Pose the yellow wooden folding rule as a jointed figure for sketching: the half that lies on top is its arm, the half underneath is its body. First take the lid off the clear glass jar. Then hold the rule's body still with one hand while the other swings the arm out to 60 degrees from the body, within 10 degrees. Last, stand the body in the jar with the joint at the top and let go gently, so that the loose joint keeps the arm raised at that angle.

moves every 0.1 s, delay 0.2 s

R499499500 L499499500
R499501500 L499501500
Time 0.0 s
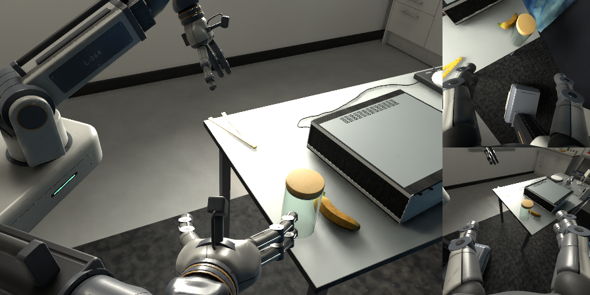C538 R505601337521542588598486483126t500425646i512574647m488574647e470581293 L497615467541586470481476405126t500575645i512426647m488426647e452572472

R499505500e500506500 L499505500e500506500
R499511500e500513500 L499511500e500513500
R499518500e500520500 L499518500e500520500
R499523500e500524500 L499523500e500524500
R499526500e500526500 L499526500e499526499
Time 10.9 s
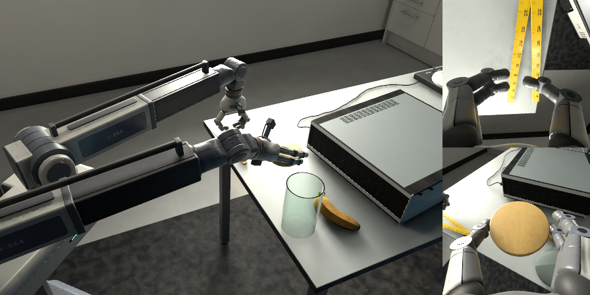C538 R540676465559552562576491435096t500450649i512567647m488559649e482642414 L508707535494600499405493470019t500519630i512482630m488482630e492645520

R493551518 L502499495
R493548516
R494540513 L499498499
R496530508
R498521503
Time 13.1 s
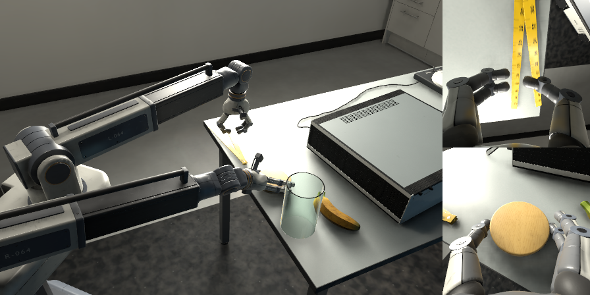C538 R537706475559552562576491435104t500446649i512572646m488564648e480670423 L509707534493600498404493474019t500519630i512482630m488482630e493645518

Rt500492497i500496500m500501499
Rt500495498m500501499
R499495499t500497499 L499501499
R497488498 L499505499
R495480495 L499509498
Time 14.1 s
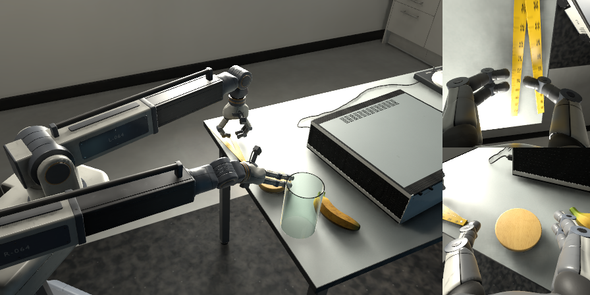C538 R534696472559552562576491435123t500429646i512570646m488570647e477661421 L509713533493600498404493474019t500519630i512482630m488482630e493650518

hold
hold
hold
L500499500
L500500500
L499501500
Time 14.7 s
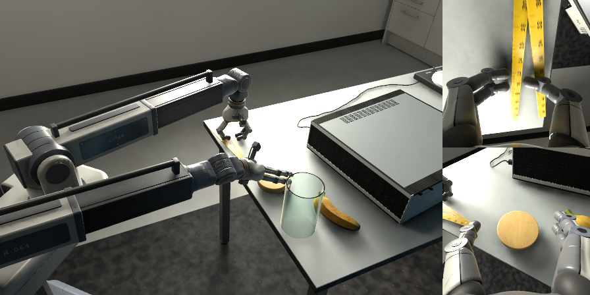C538 R534694472559552562576491435123t500429646i512570646m488570647e477660420 L509715533493600498404493474019t500519630i512482630m488482630e493651518

L499502499
Lm500500501
Li500500501
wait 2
Lt500495500i500504501m500504501
L498501499
L498500499i500504500m500504500
Lt500502500i500504500m500504500
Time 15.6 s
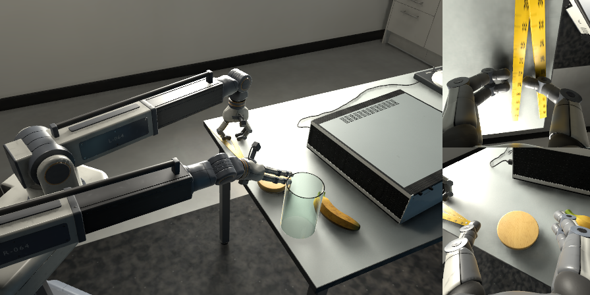C538 R534694472559552562576491435123t500429646i512570646m488570647e477660420 L509715533493600498404493474014t500516629i512484630m488485630e493651518

Lt500501500i500501500m500500501
Lt500498499m500501500
hold
Lt500496498i500502499m500501499
Lm500502499
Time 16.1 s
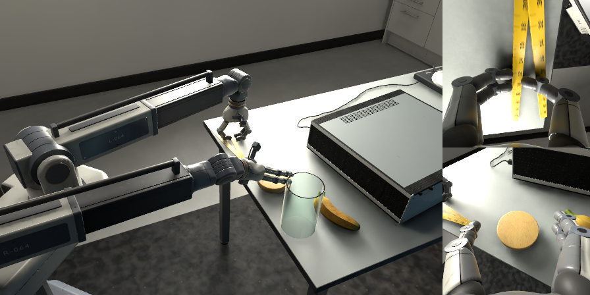C538 R534694472559552562576491435123t500429646i512570646m488570647e477660420 L509715533493600498404493474011t500515629i512487630m488487630e493651518

hold
Lm500502500
Rt500509500i500491500m500492500 L499498499
Rt500512500i500487500m500489500 L499493499
Rt500511500i500488500m500489500 L499487499
Rt500507500i500488500m500489500 L499480500
Rt500505500i500488500m500489500 L499476500t500496498i500503499m500503499
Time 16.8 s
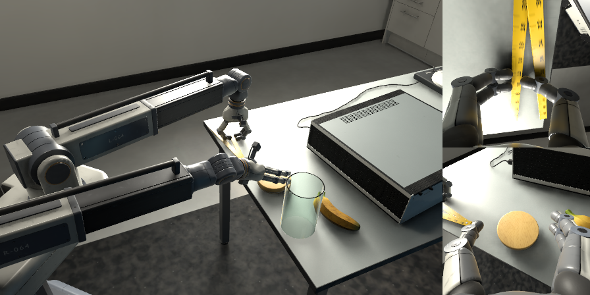C538 R534694472559552562576491435104t500439646i512560647m488561647e477660420 L509713533493600498404493474010t500515629i512487630m488487630e493650518

Rt500504500i500488500m500489500 L499473499t500495498i500504499
Rt500505500i500488500m500489500 L500475499m500504498
Rt500507499i500488500m500489499 L500480499
Rt500509500i500488500m500489500 L499488500t500495497i500505498m500505498
Rt500509500i500488500m500488500 L499494499
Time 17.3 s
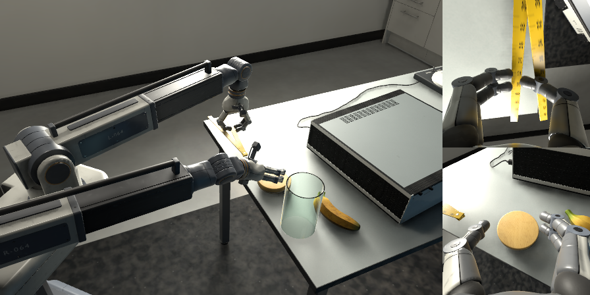C538 R534694472559552562576491435079t500447646i512542647m488545647e477660420 L509702533493600498404493474010t500514630i512487631m488487630e493640518

Rt500509500i500488500m500488500
Rt500509500i500495500m500488500
Rt500511500i500495500m500495500
Rt500512500m500496500
Ri500499500m500499500
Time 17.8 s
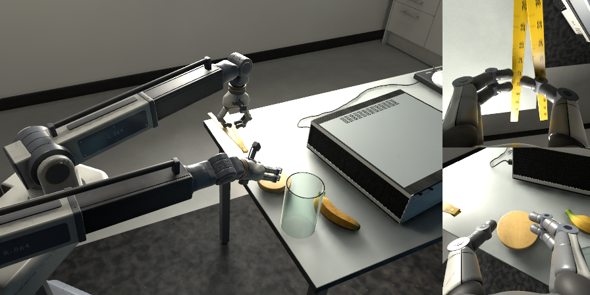C538 R534694472559552562576491435050t500461646i512528647m488528647e477660420 L509700533493600498404493474009t500514630i512488631m488488630e493639518

Rt500506499i500493499m500493499
Rt500504500i500499500m500499500
R499496499501501500500t500506499i500496499m500496499 L501496497499500499500
R498492497502501500500t500502500i500502500m500502500 L503492492497499498500
R496486495504502500500 L506486484493499496500
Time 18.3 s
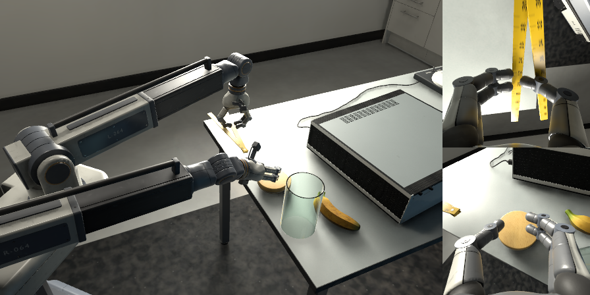C538 R534694472559552562576491435033t500473645i512523646m488524646e477660420 L509700533493600498404493474009t500514630i512488631m488488630e493639518

R495480493506504500500 L511480475489498493500
R494474491508505500500 L514475468486497491500
R493468489510506500500 L516471464485496490500
R492465487511507500500 L516470463484496490500
R491464487511507500500 L516471463483497489500
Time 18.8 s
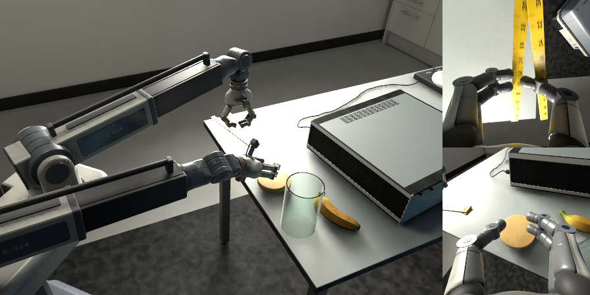C538 R532685469562546563572498430033t500474645i512524646m488525646e472654416 L514691521504598481404499471009t500514630i512488631m488488630e492632516

R492464487511507500500 L516471463483497489500
R492464487512507500500 L517472462483497490500t500498500i500502500m500502500
R492465487512507500500 L516472463483497491500t500500503i500501502m500501502
R495476492508505500500 L510481476489498494500t500498503i500503502m500503502
R498490497 L503492491495499497500t500497502i500504501m500503501
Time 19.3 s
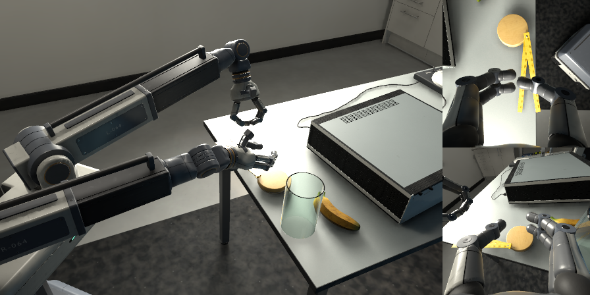C538 R528665461571533562561516422033t500474645i512524646m488525646e463645410 L525676500525585453407507464000t500509628i512492629m488492629e490626512

Lt500501500i500501500m500501500
Lt500498499i500502499m500502499
Lt500496497i500503498m500503498
L499500500501500500500
L497504502502500502500t500502499i500497499m500498499
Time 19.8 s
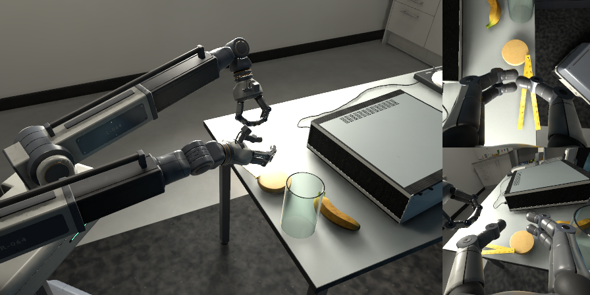C538 R528662461572531562560518422033t500474645i512524646m488525646e462644409 L526674497527582449408508463000t500507629i512495630m488495630e490626512

L495510505505501503500t500510501i500490501m500490501
L492519510508502505500t500513503i500488501m500488501
L490527513511502507500t500511501i500489501m500489501
L488532515513502509500
L487534516514502510500
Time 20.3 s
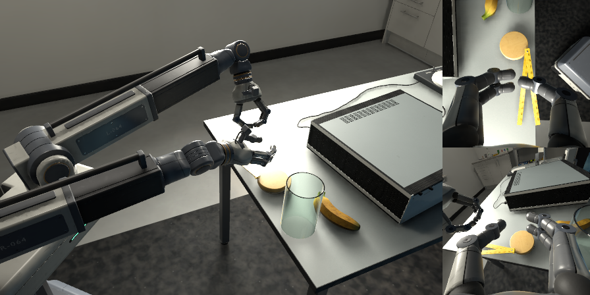C538 R528662461572531562560518422033t500474645i512524646m488525646e462644409 L524680501522587456407505465011t500516630i512487630m488487630e491630511

L486535517514503510500
L487534517514502510500
L489529515512502508500
L491523511510502507500
L493516508507501505500
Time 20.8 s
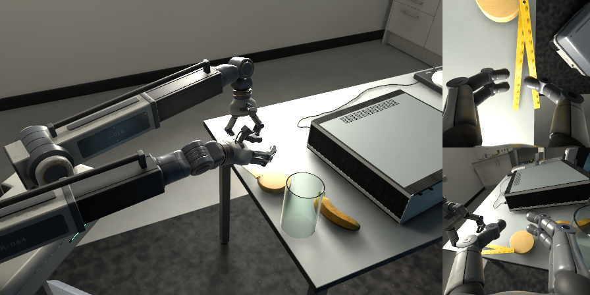C538 R528662461572531562560518422033t500474645i512524646m488525646e462644409 L516700511503598479405496469020t500520629i512482630m488482630e494640508

L495510504505501503500
L497504502
hold
hold
L499502502501500499500
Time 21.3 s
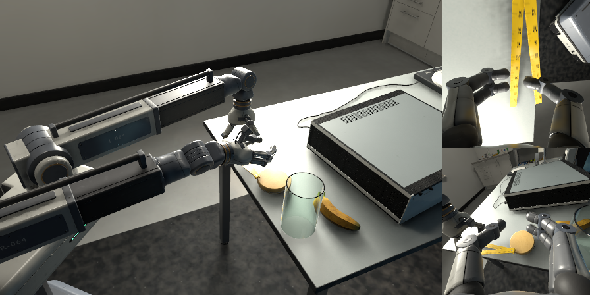C538 R528662461572531562560518422033t500474645i512524646m488525646e462644409 L514706513497599486405493471020t500520629i512482630m488482630e495644507

L499506503501499498500
L499510504501499497500
L499512503501500497500
L499511501
L500508500
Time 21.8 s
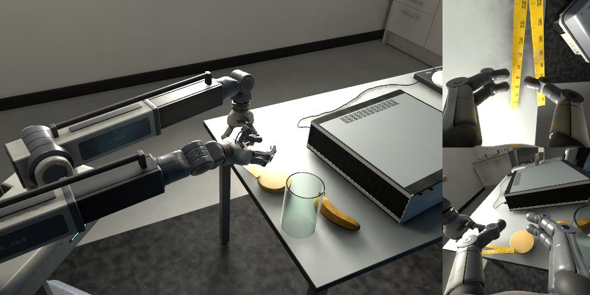C538 R528662461572531562560518422033t500474645i512524646m488525646e462644409 L514710515501599487405497470020t500520629i512482630m488482630e493648507

hold
hold
hold
Lt500494500i500505500m500505500
hold
Li500505500
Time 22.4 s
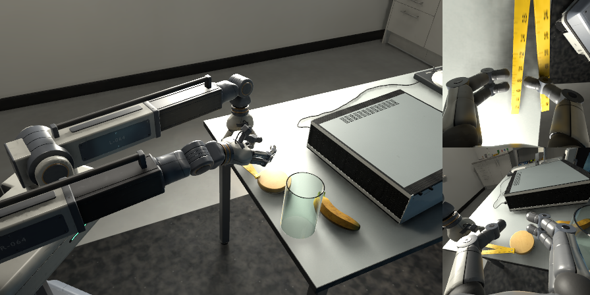C538 R528662461572531562560518422033t500474645i512524646m488525646e462644409 L514713515501599488405497470016t500517629i512484631m488484630e493650507

Lt500497500i500505500m500505500
Lt500502500i500502500m500500501
Lt500500499i500501499m500501499
Lt500498498i500502498m500502498
L499499499
Lt500496499i500503499m500503499
hold
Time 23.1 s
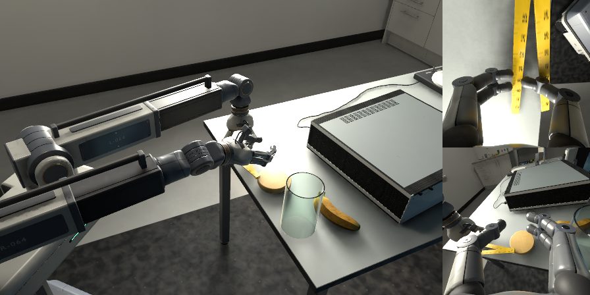C538 R528662461572531562560518422033t500474645i512524646m488525646e462644409 L514713515501599488405497470010t500515629i512488630m488488630e493650507

Lt500496498m500503499
Lt500495497i500504498m500504498
hold
L500496499
L501490499
L504483500
L510476501
L513475501
L511480500
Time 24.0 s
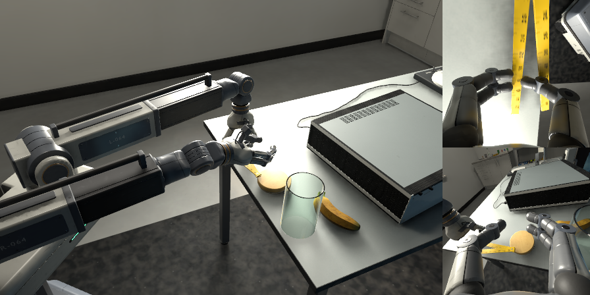C538 R528662461572531562560518422033t500474645i512524646m488525646e462644409 L516707515501599488405497470010t500515629i512488630m488488630e495645507

L506487500
hold
L500497500
hold
hold
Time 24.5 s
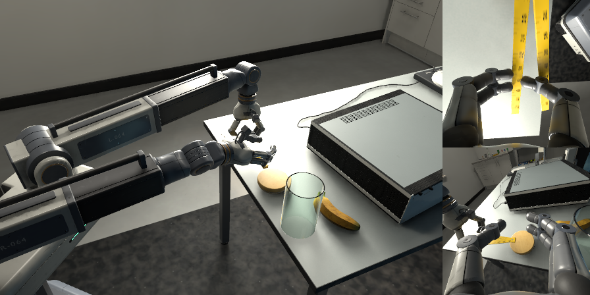C538 R528662461572531562560518422033t500474645i512524646m488525646e462644409 L520702516501599488405497470010t500515629i512488630m488488630e498641508

R499496498501501500500 L501494495498500499500
R498495498502501500500 L503489490495499498500
R498493497503501501500 L506482482490499496500
R497491496503502501500 L509476476487499495500
R497488495504503501500 L511472472484498494500
R496487494505504501500 L512471470483498493500
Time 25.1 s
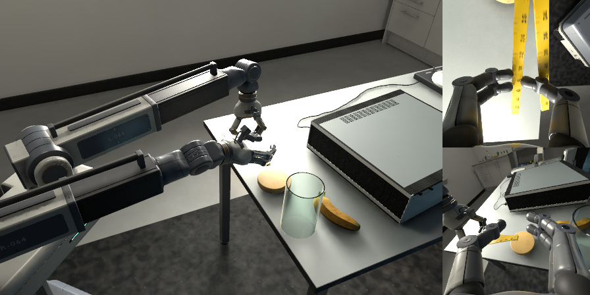C538 R527661460573530562558521421033t500474645i512524646m488525646e461643408 L522697510505597478405498469010t500515629i512488630m488488630e498636508

R496485493506504502500 L512470470482498493500
R495483492507505502500 L512470469482498493500t500494497i500504499m500503500
R495481492508505502500 L512470469482498493500
R495482492508505502500 L512470468482499493500
R496483492507504502500 L513470469482499493500
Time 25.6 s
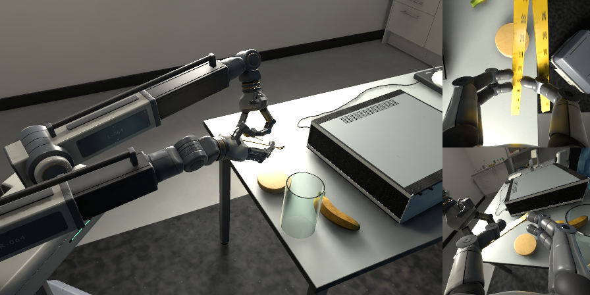C538 R526654456576526559552530420033t500474645i512524646m488525646e457639407 L529682494517586451406500466010t500515629i512488631m488488630e498631509

R496484493507504501500 L513470469482499493500
R497486493506503501500 L512470469482498493500
R497488494505503501500 L512472469482498494500
R497490495504502501500 L510475472484499494500
R497492497503502500500 L509478476486500495500
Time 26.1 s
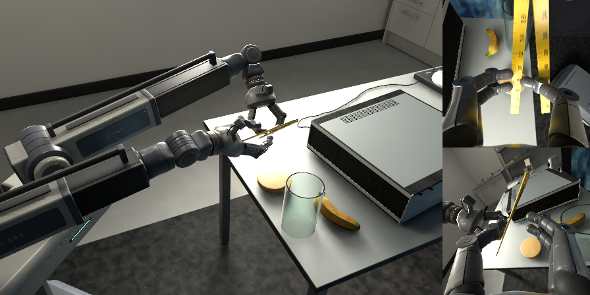C538 R524646453579522557545542421033t500474645i512524646m488525646e454635405 L537667478528564428407500463010t500514629i512488631m488487631e498629506

R498493497503502500500 L506483482489499496500m500504498
R498494498 L504489488493499498500
L501494494
L500496498499500499500
hold
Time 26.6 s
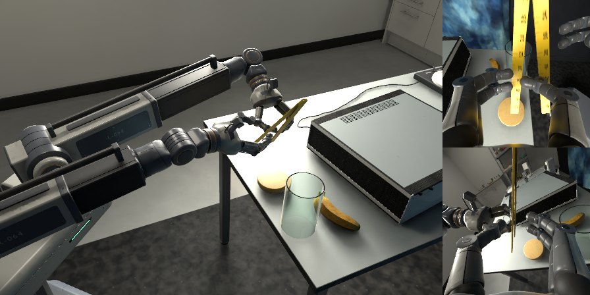C538 R523643452581520556542546422033t500474645i512524646m488525646e453634404 L541658468533547418408498462009t500514629i512488631m488488631e499631503

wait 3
L499499499
hold
hold
R499498499501500500500
hold
hold
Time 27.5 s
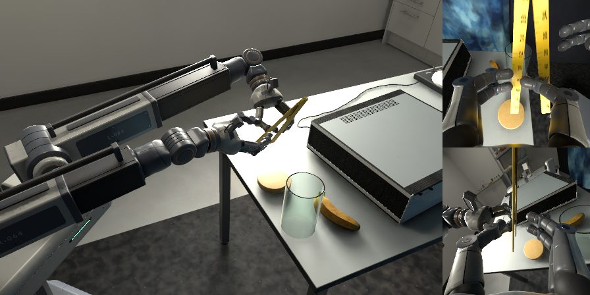C538 R523643452581520556543546422033t500474645i512524646m488525646e453634404 L541658468533546418408499462010t500514630i512488631m488487631e499631503

R504499505501502501500t500504500i500496500m500496500
R509499511502504503500
R516500516502506503500t500504500i500496500m500496500 L499499500
R519500517502506503500t500504500i500496500m500496500
R518501515t500504500i500496500m500496500
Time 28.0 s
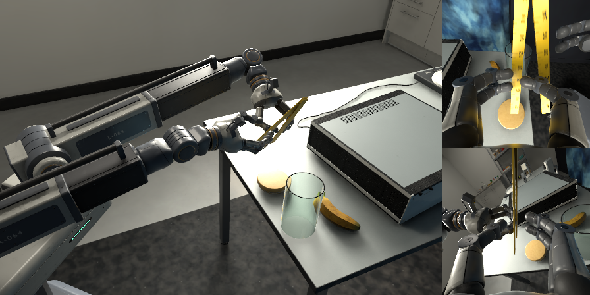C538 R526643455582521553538549421027t500477645i512521646m488522646e456633410 L541658468533547418408499462010t500514630i512488631m488487631e499631503

R514501509501501501500t500504500i500496500m500496500
R507501504t500504500i500496500m500496500
Rt500504500i500496500m500496500
Rt500504500i500496500m500496500
Rt500504500i500496500m500496500
